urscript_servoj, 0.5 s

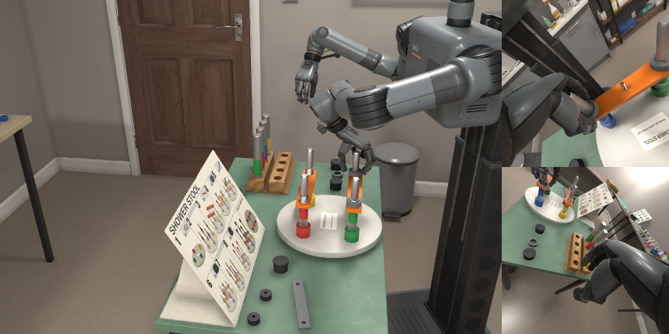R joints -23 42 45 113 87 -98 -59, 322 -523 233, 0 0 -100, 65 76 0, 49, tips 16 14 123, 27 80 124, 6 80 125, -13 40 67. L joints 78 24 -88 109 112 -86 -103, 295 -40 171, 1 1 -100, 94 -35 0, 44, tips 17 -17 123, 26 -77 124, 6 -77 124, -13 -40 66. Torso joints 718. Base. Camera 800 1314 916, -12 -88 -46, -99 15 -3
servoj([-0.4055, 0.7274, 0.7767, 1.9672, 1.5145, -1.7173, -1.0373]) # right
rq_move(124) # right
set_thumb([0.016, 0.014, 0.123]) # right
set_index([0.027, 0.080, 0.124]) # right
set_middle([0.006, 0.080, 0.125]) # right
set_ring([-0.013, 0.040, 0.067]) # right
servoj([1.3577, 0.4124, -1.5297, 1.8966, 1.9483, -1.5025, -1.8063]) # left
rq_move(139) # left
set_thumb([0.017, -0.017, 0.123]) # left
set_index([0.026, -0.077, 0.124]) # left
set_middle([0.006, -0.077, 0.124]) # left
set_ring([-0.013, -0.040, 0.066]) # left
set_torso([0.718])
set_base([0.000, 0.000, 0.0000])

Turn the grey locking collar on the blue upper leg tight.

servoj([-0.4057, 0.7276, 0.7764, 1.9666, 1.5139, -1.7171, -1.0382]) # right
rq_move(123) # right
set_thumb([0.017, 0.014, 0.123]) # right
set_index([0.027, 0.081, 0.124]) # right
set_middle([0.006, 0.080, 0.124]) # right
servoj([1.2279, 0.7714, -1.5272, 2.1891, 1.7479, -0.9255, -0.9653]) # left
rq_move(138) # left
set_middle([0.006, -0.076, 0.124]) # left
set_base([0.000, 0.000, 0.0004])
